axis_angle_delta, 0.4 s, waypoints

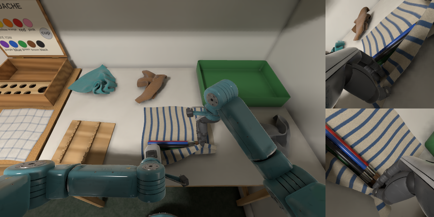R 397 -145 64, -62 -1 -79, 79 1 -62, 0, tips 15 45 122, 19 55 125, 4 52 124. L 340 28 14, 2 0 -100, -99 -15 -2, 24, tips 15 -29 123, 21 -67 124, 4 -69 125. Base. Head 0 52. Camera 136 0 597, 62 0 -78, 0 -100 0

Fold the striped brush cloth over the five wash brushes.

right position: 0.0 0.0 0.0; thumb: 0.3 1.8 -0.9; index: 0.0 -1.5 -0.7; middle: 0.0 -0.5 -0.2
left position: 0.0 0.0 -0.3; rotation: 0.77 -0.60 0.21 0.2; gripper: 2.0; thumb: 0.0 -0.4 0.0; index: 0.0 0.2 0.0; middle: 0.0 0.2 0.0
base: 0.0 0.1 0.0
head: 0.0 0.5
